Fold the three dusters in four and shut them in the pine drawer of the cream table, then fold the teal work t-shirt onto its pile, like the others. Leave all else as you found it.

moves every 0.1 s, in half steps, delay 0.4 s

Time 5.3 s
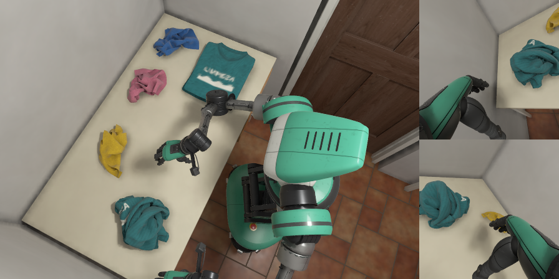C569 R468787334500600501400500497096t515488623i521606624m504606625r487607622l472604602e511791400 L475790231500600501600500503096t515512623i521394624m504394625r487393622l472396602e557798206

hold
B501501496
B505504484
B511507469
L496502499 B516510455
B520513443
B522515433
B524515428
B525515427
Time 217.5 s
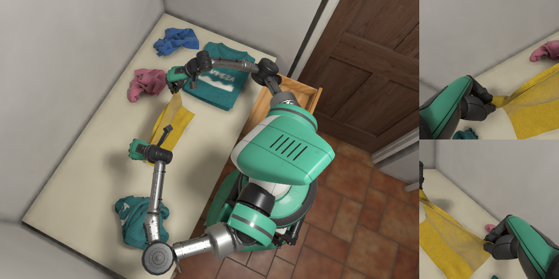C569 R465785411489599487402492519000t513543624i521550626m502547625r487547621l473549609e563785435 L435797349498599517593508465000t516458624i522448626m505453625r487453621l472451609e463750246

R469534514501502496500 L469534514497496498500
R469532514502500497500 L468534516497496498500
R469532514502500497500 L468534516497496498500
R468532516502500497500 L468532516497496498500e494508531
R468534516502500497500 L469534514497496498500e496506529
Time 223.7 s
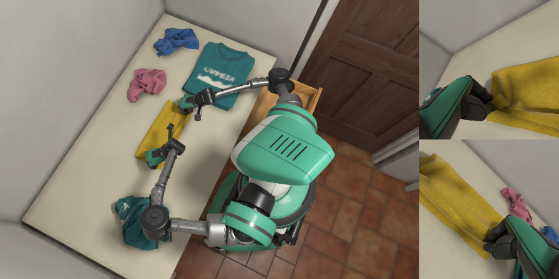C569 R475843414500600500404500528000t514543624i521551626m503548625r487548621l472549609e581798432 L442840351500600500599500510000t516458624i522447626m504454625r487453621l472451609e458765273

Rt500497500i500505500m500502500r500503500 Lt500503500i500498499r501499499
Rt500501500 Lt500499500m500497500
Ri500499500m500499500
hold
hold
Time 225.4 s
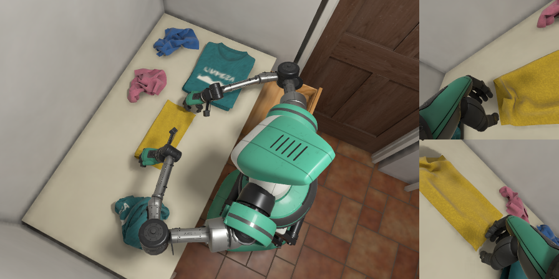C569 R484839416500600500403500524028t515525624i521568625m504568625r487569622l472571609e590791435 L440830349499600500598501481034t515478624i521429625m504429625r488429621l473427609e458759262

R514480518500490500500 L486496499501534498500
R512480517500490500500 L486496499500534497500e506494479
R511480516498490499500 L487496500500534500500e505494484
R509482514498490499500 L490496500500534500500e505496484
R508484513500488500500 L493500500500534500500
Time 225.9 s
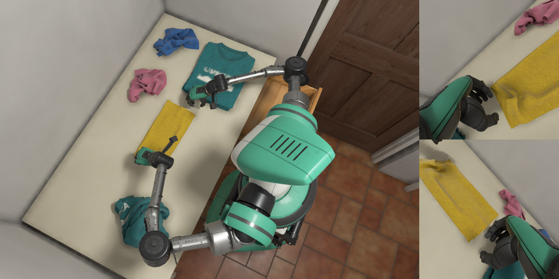C569 R489833421500600500401500513028t515525624i521568625m504568625r487569622l472571609e596784436 L436828348499600500586501449034t515478624i521429625m504429625r488429621l473427609e460758253

R506486512500486500500 L492498501500534500500
R506488512500486500500 L494502501500534497500
R504488511499484502500 L496500502500534497500
R506490509499482502500 L496500502500534500500
R506490509500480500500 L496500502500534500500
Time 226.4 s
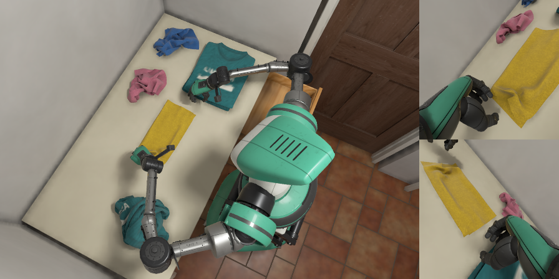C569 R491829425500600500400500502028t515525624i521568625m504568625r487569622l472571609e599779437 L433827348500600500566500424034t515478624i521429625m504429625r488429621l473427609e461757248

R504490508500482500500 L496500502500534500500
R504490508500482500500 L498500503503534500500
R504492508500482500500 L499502504501536498500
R504492508500480500500 L498502503500536500500e496508512
R504492505500480500500 L499502504500536500500
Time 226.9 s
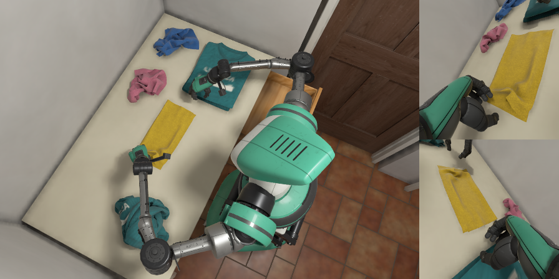C569 R493826428500600500401500486028t515525624i521568625m504568625r487569622l472571609e601776437 L432827349500600500539500408034t515478624i521429625m504429625r488429621l473427609e461759247

R502494504500482500500 L499500504500534500500
R500496503500482500500 L500504503500532500500
R500496503500486500500 L500502503500528500500
R502496501500490500500 L500502503500520500500
R502498501500494500500 L500500500500510500500
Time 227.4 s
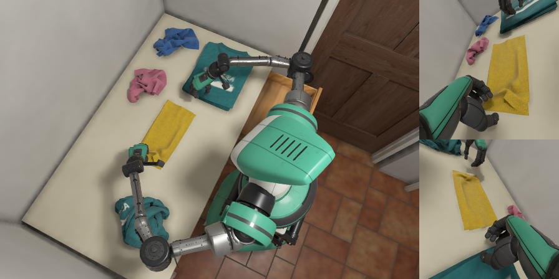C569 R494824429500600500405500470028t515525624i521568625m504568625r487569622l472571609e600776437 L431827350500600501511500401034t515478624i521429625m504429625r488429621l473427609e460762249

hold
hold
L500500500
L502500501t500497500i500502500m500502500r500502500l500502500
L506500509500504500500t500495500i500507500m500508500r500505500l500508500
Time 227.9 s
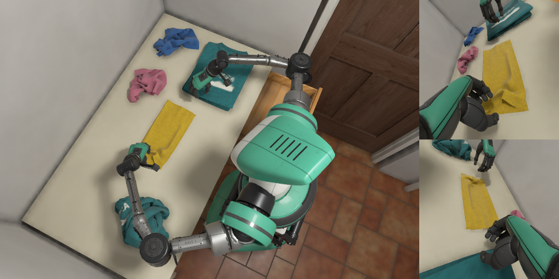C569 R494823430500600500409500459028t515525624i521568625m504568625r487569622l472571609e598778437 L431828350500600500490500401034t515478624i521429625m504429625r488429621l473427609e460765252

L511500518500510500500t500495500i500510500m500510500l500506500
L517502530500516500500t500495500i500504500m500505500r500505500l500505500
L522504537500520500500t500496500i500504500m500503500r500505500l500503500
L524506538500522500500t500496500i500502500
L522506537500522500500t500493498i500504499m500502499
L522508534500522500500t500498500i500501500m500501500e497506540
L520510530500522500500t500494498i500503499m500502499e498504539
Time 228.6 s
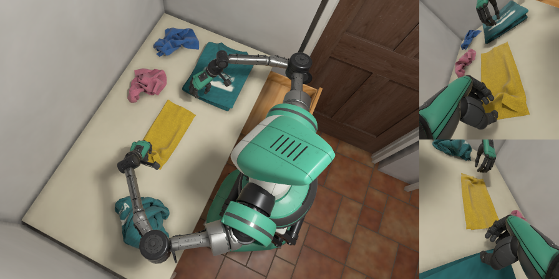C569 R494823430500600500409500459028t515525624i521568625m504568625r487569622l472571609e598778437 L433828354500600500483500401020t515472624i521437625m504437625r488434621l473433610e459766255

L518512526500520500500t501486496i500507498m500504499
L516514525500518500500t500502501i500498501m500499501
L515522524m500498501
L516532522
L514540518i500499500
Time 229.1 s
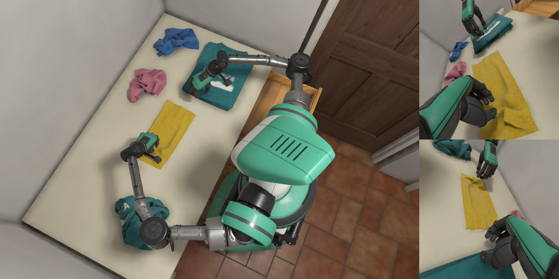C569 R494823430500600500409500459028t515525624i521568625m504568625r487569622l472571609e598778437 L439831363500600500464500407011t515466624i521440625m504439625r488438621l473436609e458769266

L512540514
L508532503
L500522490
L493512472
L487506460e498498466
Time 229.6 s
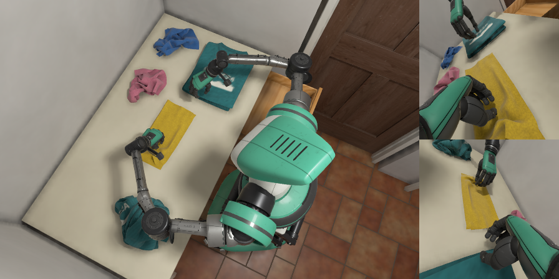C569 R494823430500600500409500459028t515525624i521568625m504568625r487569622l472571609e598778437 L443837369500600500456500410013t515467624i521439626m504439625r488438621l473436609e458773273

L486502455e498494463
L488500456e500496463
R500498500 L489498454e502498461
L489500454e502498461
L489500454e502498464
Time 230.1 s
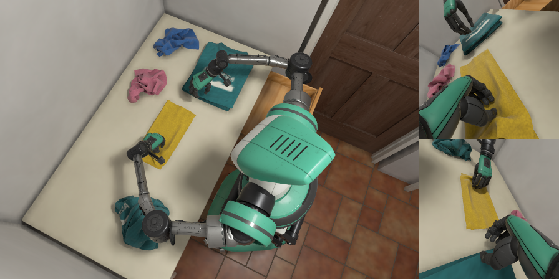C569 R494823430500600500409500459028t515525624i521568625m504568625r487569622l472571609e598778437 L443843366500600500457500410014t515468625i521439625m504439625r488438621l473436609e458776270

L490500457e504498468
L489498462e504498471
L491498466e504500475
L489494472e503498480
L487484478e502492484
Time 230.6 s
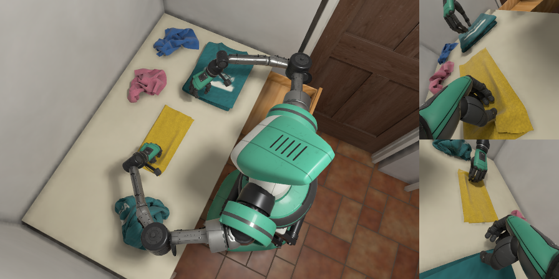C569 R494823430500600500409500459028t515525624i521568625m504568625r487569622l472571609e598778437 L440844354500600500457500410014t515468625i521439625m504439625r488438621l473436609e459775260

L487472480
L488460486
L490460497500502500500
L491468508
L492474521
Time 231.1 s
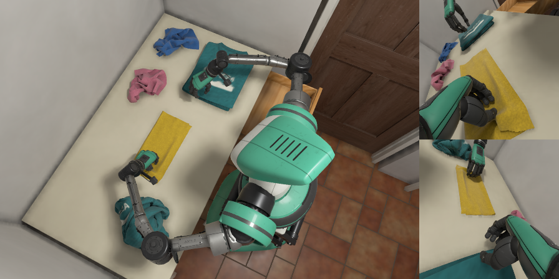C569 R494823430500600500409500459028t515525624i521568625m504568625r487569622l472571609e598778437 L437842345500600500457500410014t515468625i521439625m504439625r488438621l473436609e460774253

L489478532500502500500
L493484532
L497490528
L498494516
hold
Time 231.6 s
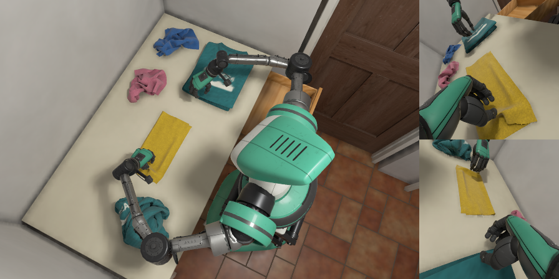C569 R494823430500600500409500459028t515525624i521568625m504568625r487569622l472571609e598778437 L434834345500600500456500410014t515468625i521439625m504439625r488438621l473436609e459771254

hold
hold
L498502493t500505500i500495500m500495500r500495500l500495500
L495506484501500498500t500511500i500489500m500489500r500490500l500491500
L492510474504500498500t500513500i500487500m500487500r500489500l500489500e504502478
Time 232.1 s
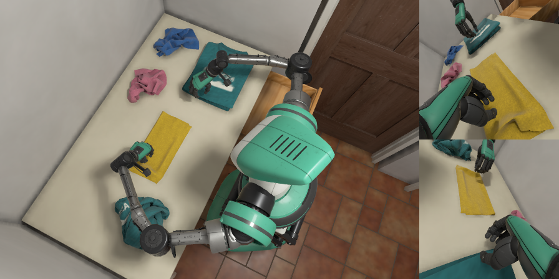C569 R494823430500600500409500459028t515525624i521568625m504568625r487569622l472571609e598778437 L433831351500600500455500411014t515468625i521439625m504439625r488438621l473436609e458771259

L491514466504500498500r500492500l500491500e505504474
L488516463504498498500e506506472
L489516464504498498500r500498500
L492512471504500498500
L494508478
